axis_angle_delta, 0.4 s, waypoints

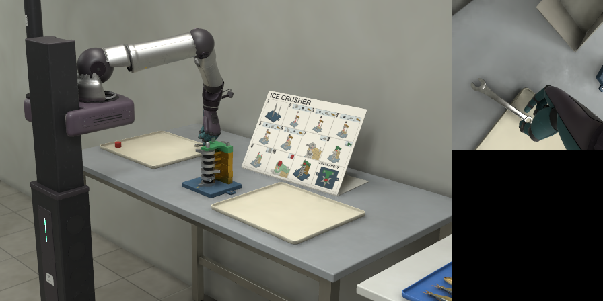R 591 83 44, -11 65 -75, -6 -76 -65, 9, tips 15 30 124, 15 64 125, 6 43 75, -10 40 66, -21 39 60. Base. Camera -1142 -1862 813, 66 69 -30, 72 -69 0

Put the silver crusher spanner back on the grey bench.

position: 0.1 0.5 -1.6; rotation: 0.30 0.42 -0.86 0.9; gripper: 0.9; thumb: 0.0 0.0 0.0; index: 0.0 0.0 0.0; middle: 0.0 0.0 -0.1; little: 0.0 0.0 0.0
base: 0.0 0.0 0.0
